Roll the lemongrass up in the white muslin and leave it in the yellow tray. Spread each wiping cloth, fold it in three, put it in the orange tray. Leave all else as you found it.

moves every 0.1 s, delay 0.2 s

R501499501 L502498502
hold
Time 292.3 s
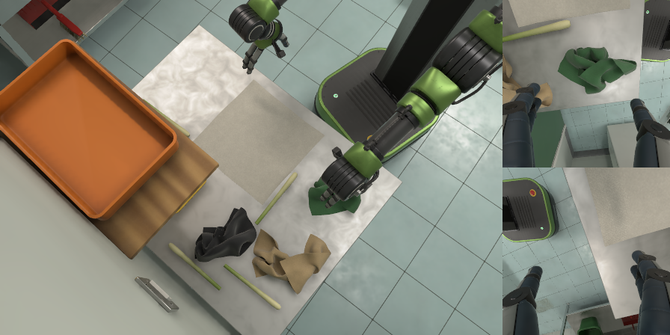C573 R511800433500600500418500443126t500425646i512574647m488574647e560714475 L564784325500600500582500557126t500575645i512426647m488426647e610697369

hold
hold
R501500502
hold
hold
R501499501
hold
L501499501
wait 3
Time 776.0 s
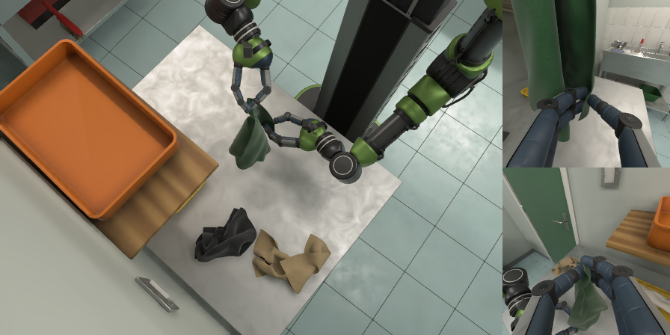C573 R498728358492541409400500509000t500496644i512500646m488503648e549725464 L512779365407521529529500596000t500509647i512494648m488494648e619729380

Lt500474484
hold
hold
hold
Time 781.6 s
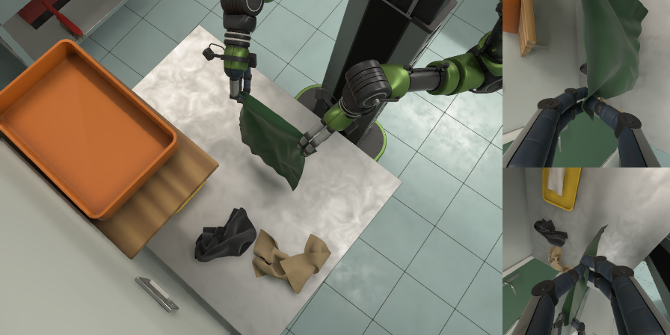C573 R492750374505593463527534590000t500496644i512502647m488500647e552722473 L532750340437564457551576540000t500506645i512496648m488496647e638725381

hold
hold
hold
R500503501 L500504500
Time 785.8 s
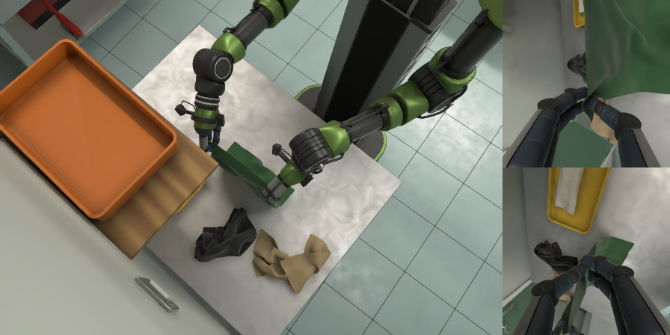C573 R470778351500595468530530591000t500496644i512502647m488500647e531729451 L511779316446575460558567547000t500506645i512496648m488496647e607730371

R499499499
hold
R500499501
hold
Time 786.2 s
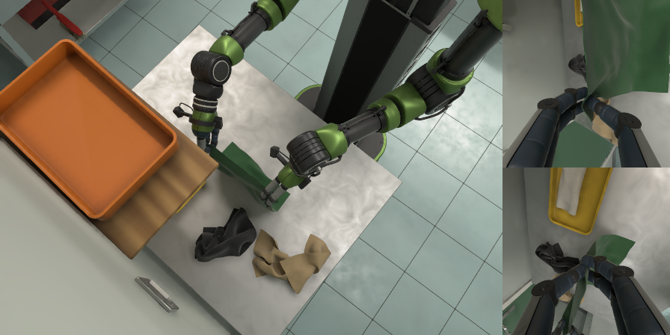C573 R470778350500595469530530591000t500496644i512502647m488500647e530729450 L510778315446574460558567547000t500506645i512496648m488496647e606730370

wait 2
R504499504 L503501503
R507499507 L506503506
R511499511500499501500 L509506510500499500500
R514500515 L512510513
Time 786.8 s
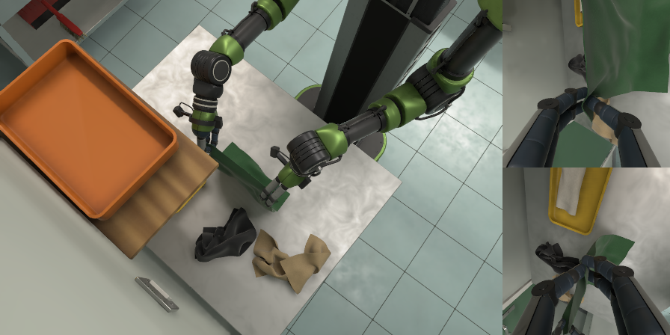C573 R470778351500595469530530591000t500496644i512502647m488500647e531729451 L511779315446575460558567547000t500506645i512496648m488496647e606730371

R517506518 L514515515500498500500
R517514518500499500500 L515520516500497500500
R516521517500499500500 L514522515500497500500
R515525516500499500500 L514524515500497500500
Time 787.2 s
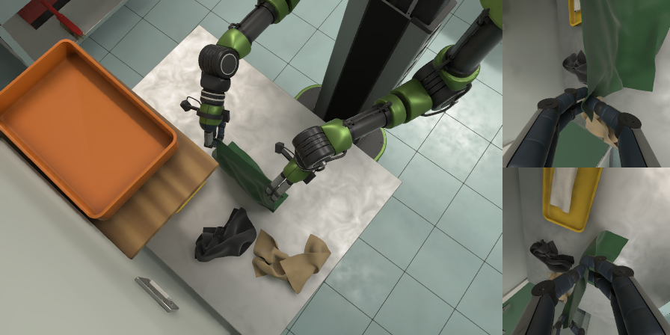C573 R476780356499595469529530591000t500496644i512502647m488500647e536729457 L515784320447575459557567549000t500506645i512496648m488496647e611730373

R515526516500499500500 L514524515500497500500
R516527517500499500500 L516524516
R517526518500499501500 L516523517499498499500
R518526520 L517523518499498499500
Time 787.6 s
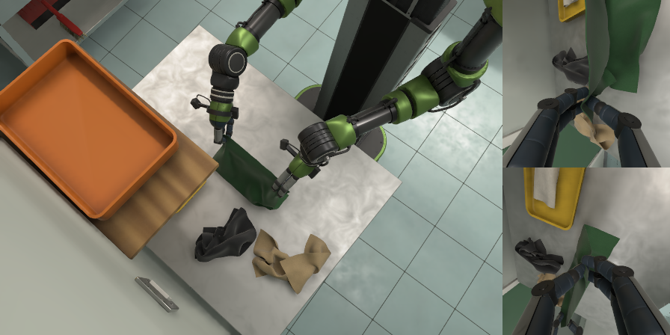C573 R481789361499595469527530591000t500496644i512502647m488500647e539727461 L520792325449575457555567551000t500506645i512496648m488496647e617729376

R518525520501499500500 L517523519500497499500
R518525520501499500500 L517523519500497499500
R518525520501499500500 L517523518500497499500
R518525520501499500500 L516523518500498499500
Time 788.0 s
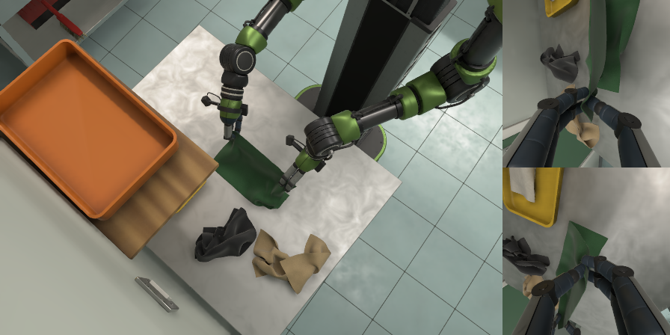C573 R487798368499595470526529592000t500496644i512502647m488500647e543726466 L525800331451575455554566552000t500506645i512496648m488496647e622729377

R517524519501499500500 L516521517500498499500
R516522517502500500500 L515519516500498498500
R515520516502500500500 L514517515500498498500
R515519516 L514517515500498498500
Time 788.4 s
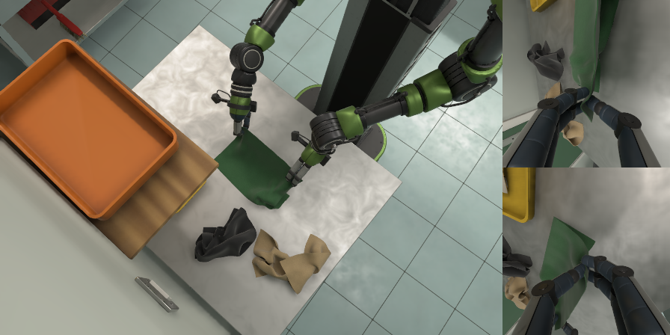C573 R493807374499596471525528593000t500496644i512502647m488500647e545724470 L531808337454576454554565553000t500506645i512496648m488496647e626728377

R515519516502499500500 L513516514500498499500
R515518515 L513516514500498499500
R513516513502500499500 L512514512500498499500
R511514512 L511511511
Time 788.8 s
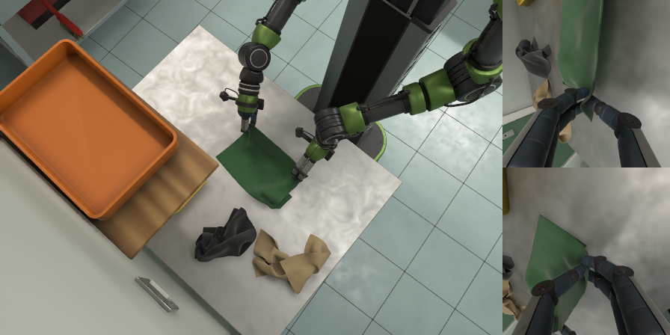C573 R498814379500596473525526593000t500496644i512502647m488500647e546723473 L535814342457576452553565555000t500506645i512496648m488496647e628728377

R509511510 L509509509
R508510509 L508508508
R508509509 L507507508
R507508508 L507506508
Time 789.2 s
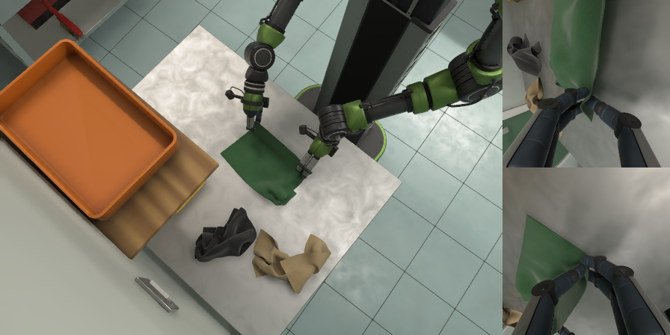C573 R501818383501597474525525594000t500496644i512502647m488500647e546723475 L539818345458577452553564555000t500506645i512496648m488496647e630727376

R506506507 L506505507
R505505505 L505504505
hold
hold
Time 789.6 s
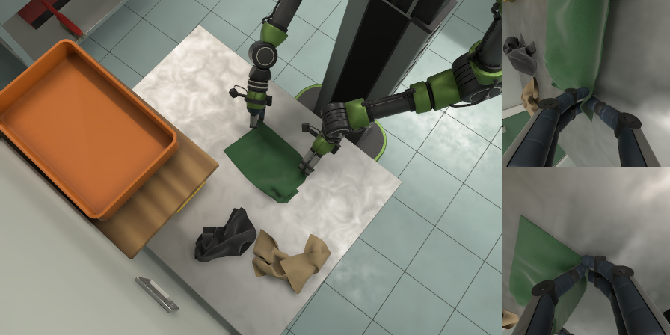C573 R503820386500597474525525594000t500496644i512502647m488500647e546722476 L541820347458577452553564555000t500506645i512496648m488496647e631727375

hold
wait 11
R498494497 L499495497
R496488493499499501500 L496488493500501501500
R492480487 L493480488500502501500
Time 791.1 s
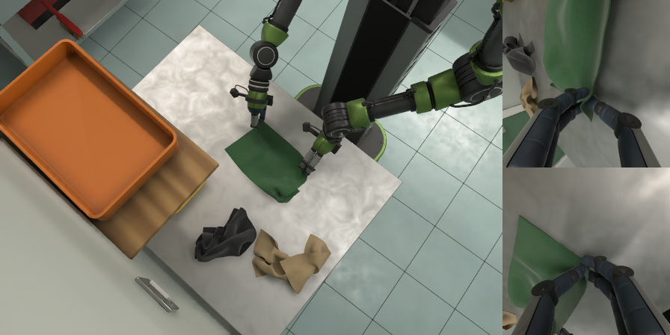C573 R504821386500597474525525594000t500496644i512502647m488500647e546722476 L541820347458577452553564555000t500506645i512496648m488496647e632727375

R489474483498498501500 L491473484500502501500
R487469480498498501500 L490469482500502502500
R486467479498499501500 L489467481500502502500
R486464478498499501500 L488465479499503501500
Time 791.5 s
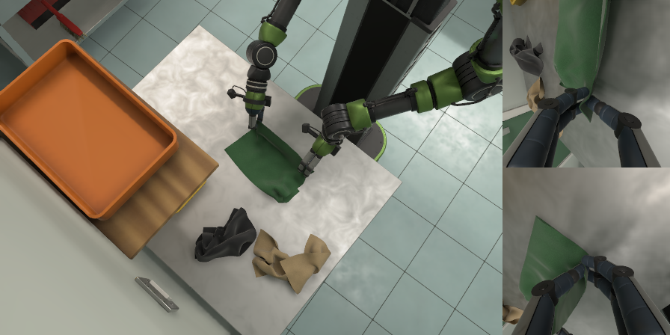C573 R501814381500596473523527594000t500496644i512502647m488500647e546722475 L539813343456576453554565554000t500506645i512496648m488496647e632727378

R485461476 L487461478498503501500
R484459474499499501500 L486458476497503500500
R484457473500499501500 L486457475497503500500
R484456473500499502500 L486456475497503500500
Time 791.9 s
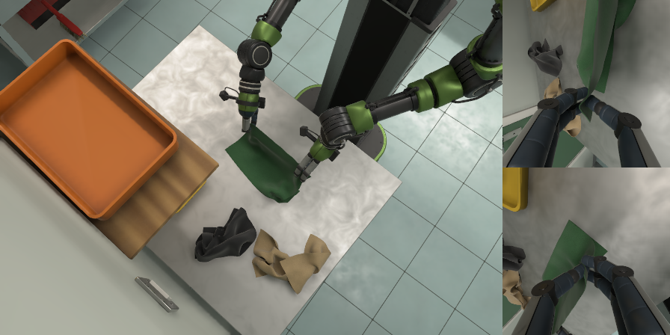C573 R496801373499596471522529593000t500496644i512502647m488500647e545724473 L534800336453575454554566552000t500506645i512496648m488496647e630727380

R484455473 L486456476
R484455474500499501500 L487456476497502500500
R484455474500499501500 L487456476497502500500
R484454475500499501500 L487456478497503500500
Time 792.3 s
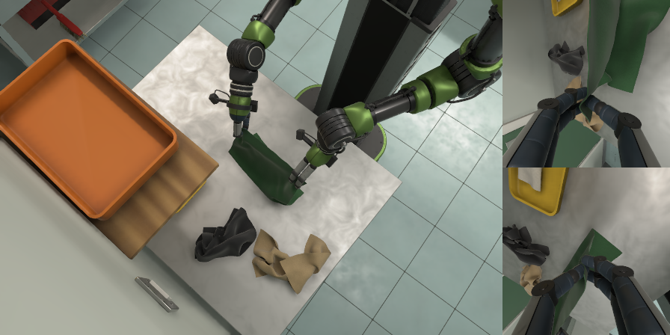C573 R490786364498596471520529594000t500496644i512502647m488500647e541726467 L529785327451574454556567548000t500506645i512496648m488496647e625728379

R485454476500499501500 L487456479497503500500
R487457479500499502500 L488458482497502500500
R489460482501499502500 L489461483497500501500
R490462485 L491464486497499501500
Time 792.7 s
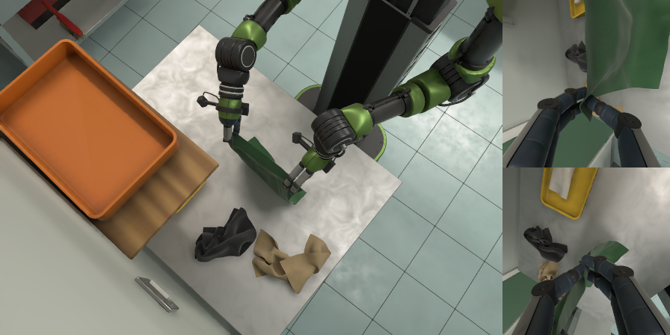C573 R484770355497596471518529594000t500496644i512502647m488500647e535728459 L524770319449572453558569544000t500506645i512496648m488496647e618729377

R491463487502500502500 L492466487497499501500
R493469490 L493471490
R496477493 L495479493498500500500
R498487497 L498487497
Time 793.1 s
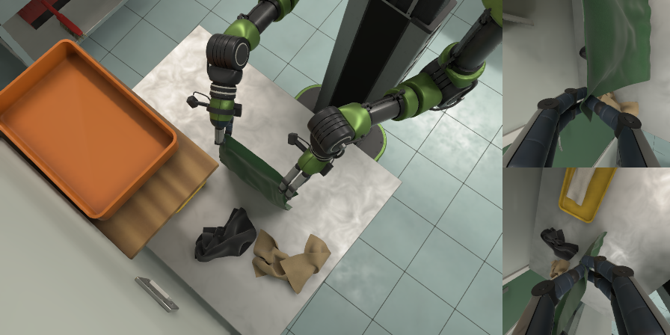C573 R480757349495596472517528594000t500496644i512502647m488501647e530729452 L521757314449570451557571542000t500506645i512496648m488496647e612730373

hold
hold
hold
hold
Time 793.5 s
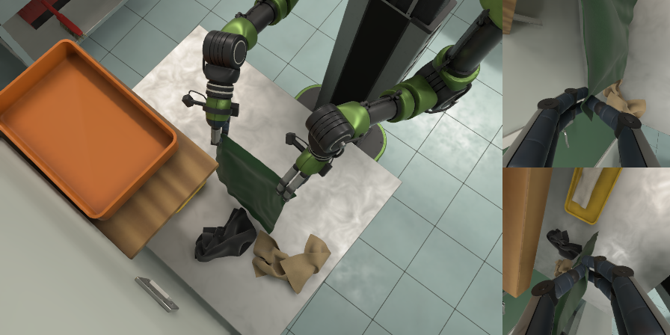C573 R479753348494596473517528595000t500496644i512502647m488501647e529730450 L520753313449570450557571541000t500506645i512496648m488496647e610730373

hold
L500500500
hold
hold
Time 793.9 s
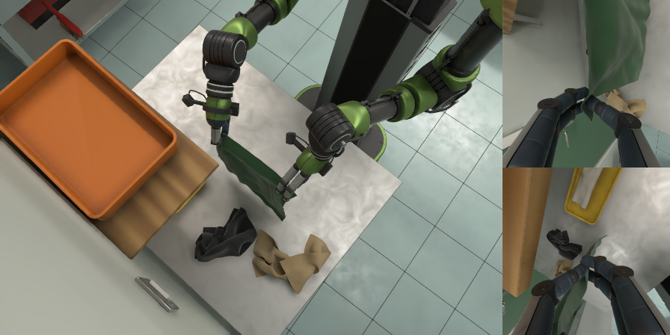C573 R479753348494596473517528595000t500496644i512502647m488501647e529730450 L520753313449570450557571541000t500506645i512496648m488496647e610730373

hold
R502503502 L502503502
R503508503 L503508503
R505514505 L505514506501500499500
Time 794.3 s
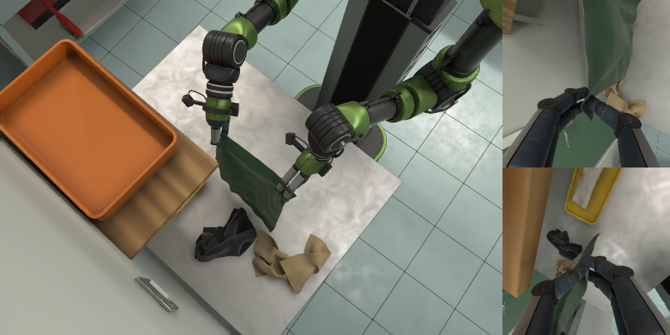C573 R479753348494596473517528595000t500496644i512502647m488501647e529730450 L519753313449570450557571541000t500506645i512496648m488496647e610730373

R507519508 L507518508
R510523512500499500500 L511522512501499499500
R513526516 L513525515501498499500
R516526519499498501500 L516526519502498499500
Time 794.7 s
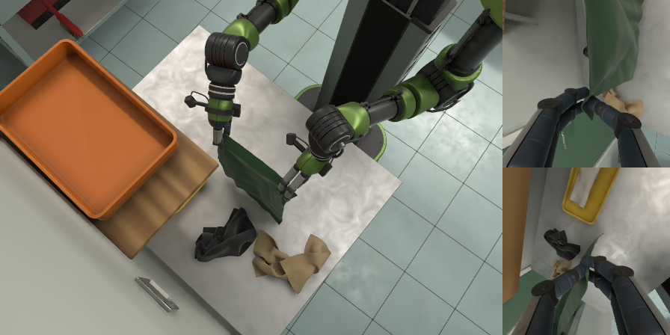C573 R481758350494596473517528595000t500496644i512502647m488501647e532729454 L521758314450571450557570542000t500506645i512496648m488496647e613730374

R519526521499498501500 L518525521502498499500
R520526523500497501500 L520525522502498499500
R520525524500497500500 L520525523502498500500
R520525524 L520525523502498500500
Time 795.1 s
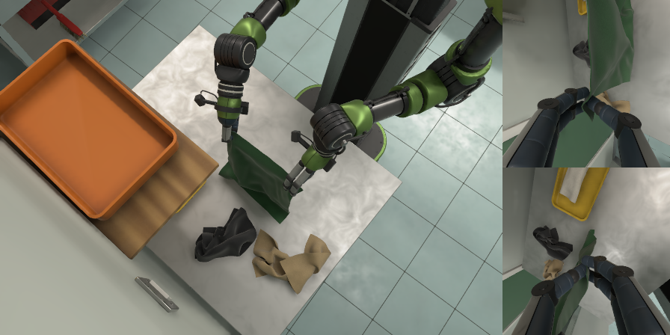C573 R486768356494596472515528595000t500496644i512502647m488501647e537727463 L526767321452572450557569545000t500506645i512496648m488496647e621729378

R520525523500498500500 L520525523502498500500
R520526523500498500500 L520525523502498499500
R519527522500497500500 L519526522502498499500
R518528522500497499500 L518527521502498500500
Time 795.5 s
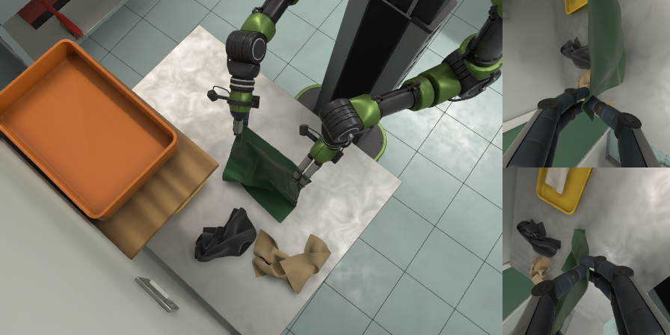C573 R493776364495596472512528595000t500496644i512502647m488501647e541725472 L533776328453574451556568548000t500506645i512496648m488496647e630727381

R518528521500497499500 L518527521
R518528521500497499500 L518528521501498500500
R518528520500497499500 L518528520501498500500
R518529521 L518529520501498500500
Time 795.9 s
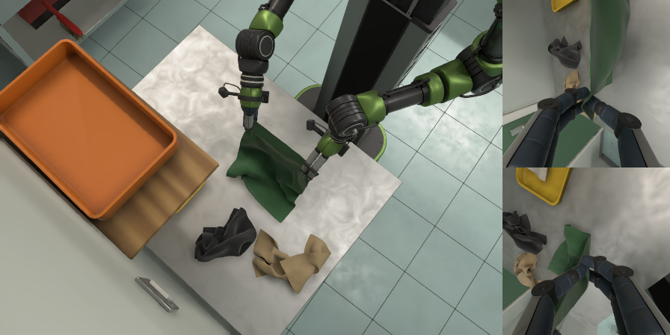C573 R499786371497596472509528596000t500496644i512502647m488501647e545722478 L539786336455575451555566550000t500506645i512496648m488496647e637725381

R517529520500498498500 L517529520501498500500
R517530520500497498500 L517529520502498500500
R516529519500497499500 L517528519502498501500
R515527518500497499500 L516526517502498501500
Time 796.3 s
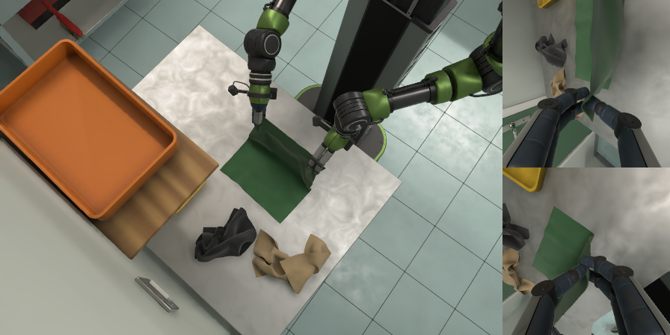C573 R506796378499596472506528596000t500496644i512501647m488501647e547720482 L545796343456575450554566553000t500506645i512496648m488496647e643723380

R513524516 L514524516
R511522514 L512522515501499500500
R511521514500499499500 L512521514501499500500
R512521514500498499500 L512521514502499500500
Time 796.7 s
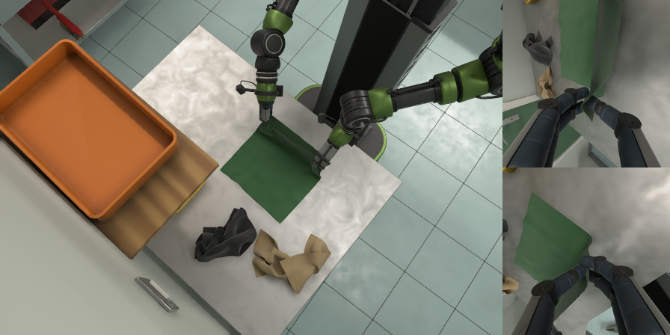C573 R511806384501596472504528596000t500496644i512501647m488501647e547718484 L551805348457576451552565555000t500506645i512496648m488496647e646722377

R512521514 L512521514502499500500
R511520513500498500500 L511519513
R510518512 L511517512501499500500
R509515510500499499500 L510514511
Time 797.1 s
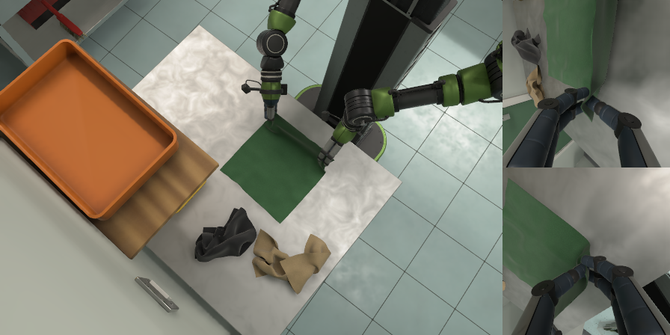C573 R515813388502596472503528596000t500496644i512501647m488501647e547718486 L555812353458576451551565557000t500506645i512496648m488496647e647722373

R508512509 L508512509
R507510508 L507510508
R506509508 L507509508
R505507506 L506507507
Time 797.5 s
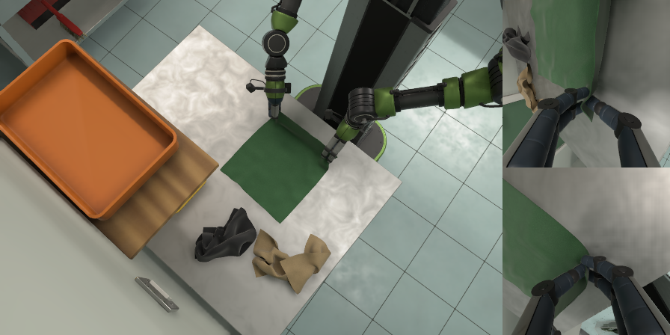C573 R518818392503596472502528596000t500496644i512501647m488501647e546718487 L558817357458577451551564557000t500506645i512496648m488496647e648721370

R504505505 L504505505
hold
L501501501
hold
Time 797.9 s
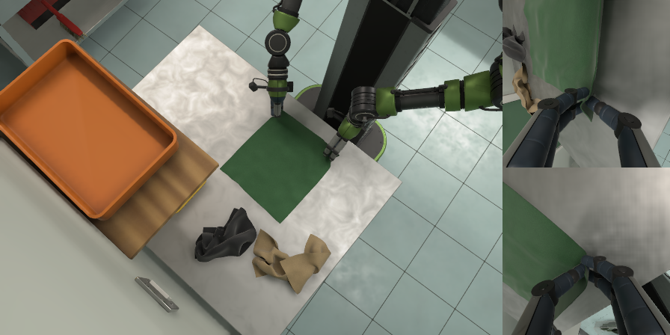C573 R520821394503596472502528596000t500496644i512501647m488501647e545717488 L560820359458577452551564557000t500506645i512496648m488496647e648721368

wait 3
R501500502t500519489i500483490m500483490 L501499501t500478487i500520489m500519490
R502500504t500505496i500497496m500497496 L501498501t500492494i500506495m500505495
R503500506t500488501i500512500m500515500 L501498502t500510499i500489498m500489499
R503499507t500481502i500517500m500522501 L501497502t500517501i500483499m500487500
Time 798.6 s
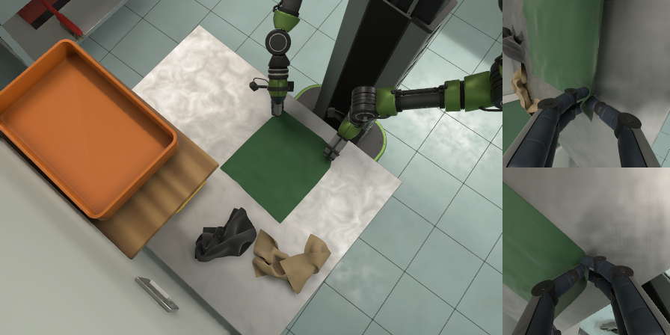C573 R520821395503596472502528596000t500496644i512502647m488501647e545717488 L560820359458577452551564557000t500506645i512496648m488496647e648721368

R503499507t500479503i500521500m500520500 Lt500519502i500481500m500480501
R502499507t500488501i500514500 L501497501t500511502i500488501m500487501
R502500506t500496500i500507500m500504499 L501498501t500504500i500495500m500493500
R502500506m500501500 L502498502m500499500
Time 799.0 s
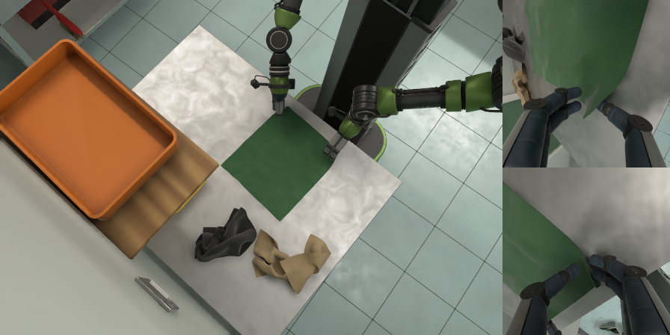C573 R521820397503596472502528596026t500477645i512520646m488521647e546716490 L561819360458577452551564557026t500523645i512479646m488480646e649721367

R503500506 L501498502
R503499507 L501497502
R503499507 L501497501
R503499507 L502497502
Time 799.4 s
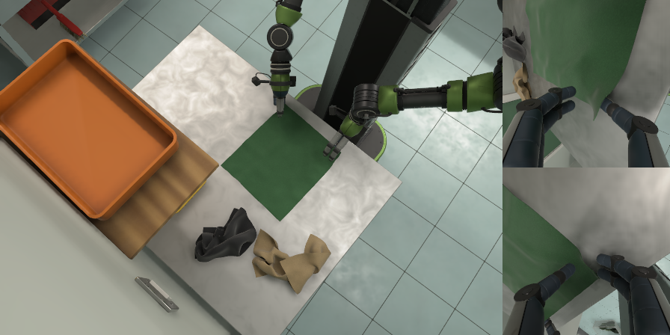C573 R522820399503596472502528596031t500475645i512523646m488523646e547715491 L561818360458577452551564557030t500524645i512477646m488477647e649721366

R503496506 L503498504
R504493505500499501500 L505497507
R503490503500496501500 L506495507501500500500
R502488501500492500500 L506492506503500498500
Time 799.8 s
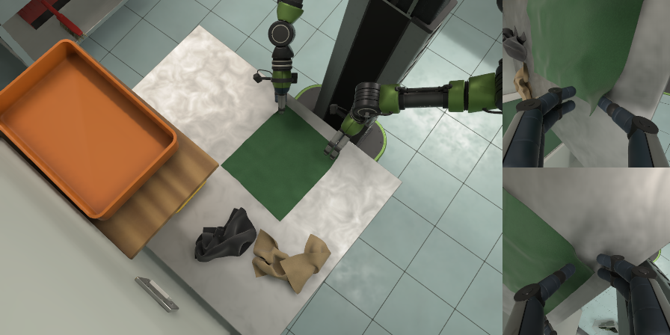C573 R523820401503596472502528596031t500475645i512523646m488523646e547714494 L562817361458577452551564557030t500524645i512477646m488477647e650720364

R500485498500488500500 L503488503506500495500
R499483495500484500500 L499484501508500493500
R498482493500483500500 L496482498509500493500
R496483492500484499500 L495482497508500493500
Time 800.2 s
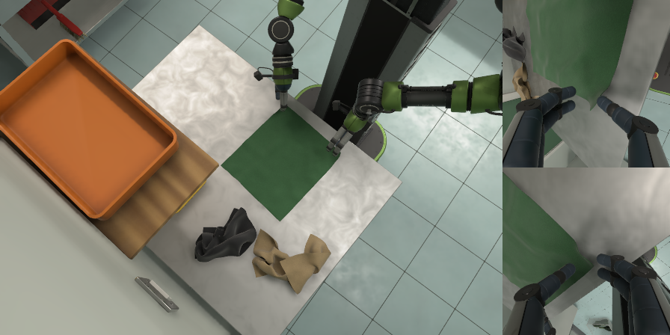C573 R523815401505596472492528596031t500475645i512523646m488523646e556713490 L564814363461580455553560560030t500524645i512477646m488477647e652719366

R497488494500489499500 L496487497
hold
L499498500501500499500
hold
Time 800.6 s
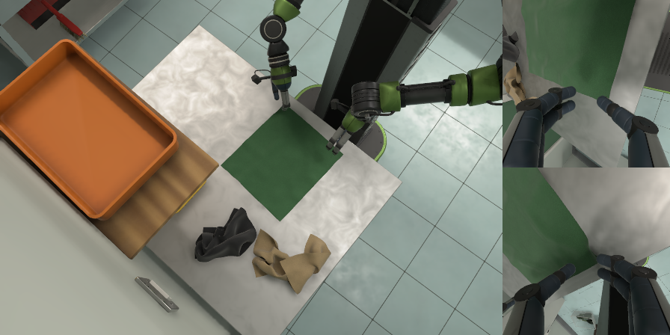C573 R523810399510596473476528593031t500475645i512523646m488523646e561714484 L563809363466586462557551565030t500524645i512477646m488477647e651720372

L500500500
hold
hold
hold
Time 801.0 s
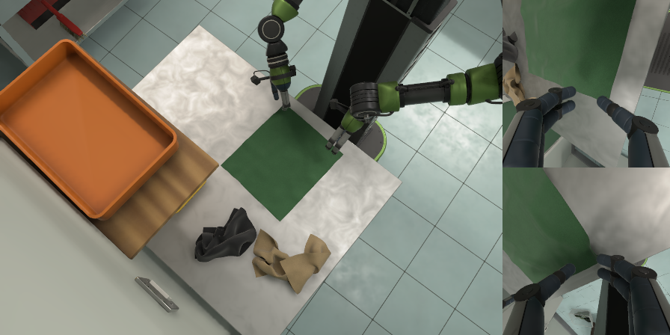C573 R523810399510596474475528593031t500475645i512523646m488523646e561714483 L563809363467587463557550565030t500524645i512477646m488477647e651720372

R499500500
R498500500 L499500500
hold
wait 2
R495498494501492503500t500495500i500505500m500505500 L495499495500500499500t500505500i500495500m500495500
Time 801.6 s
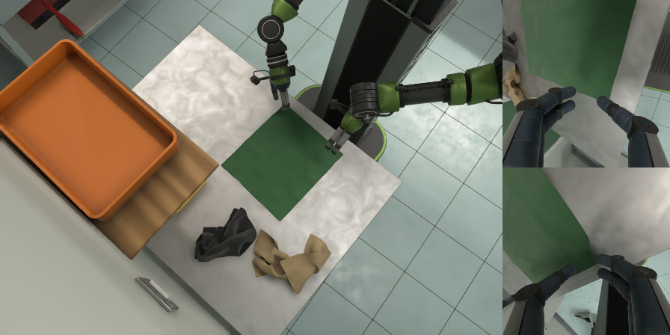C573 R522810399510596474475528593031t500475645i512523646m488523646e562714483 L562809363467587462557550565030t500524645i512477646m488477647e651720372

R491497488501485506500t500494500i500507500m500507500 L491498491501500499500t500507500i500493500m500493500
R487495484501480508500 L488498487502500498500
R486495484501479508500t500497500 L488498486502500498500
R486495483501479509500 L488498486502500498500
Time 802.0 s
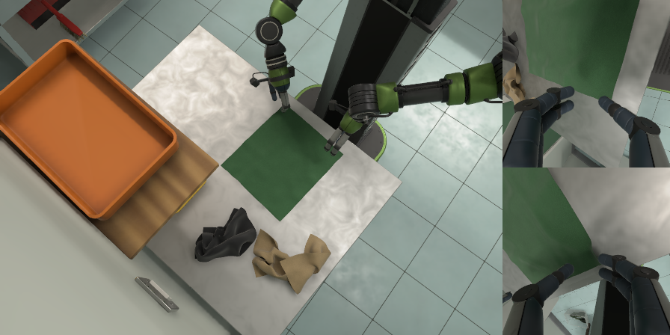C573 R521809397509596475464526590040t500471645i512528646m488528646e558717481 L561809361467587463558549565040t500529645i512472646m488472647e648721375

R487496483501479509500 L488498486502500498500
R488496484501479509500 L488498487502500498500
R487496484501479508500 L488498487502500498500
R487497484501479508500 L488498486502500498500
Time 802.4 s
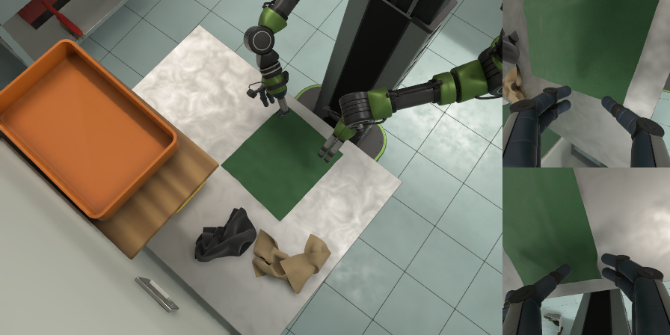C573 R516808391504597478440520578044t500469645i512530646m488530646e552721476 L556808356469589466559546566044t500531645i512470646m488470647e643723379

R488498485501478508500 L488499486502501498500
R489498485501478509500 L488499486502501498500
R489498485501479509500 L488499486502500498500
R489498486501479509500 L488499487502500497500
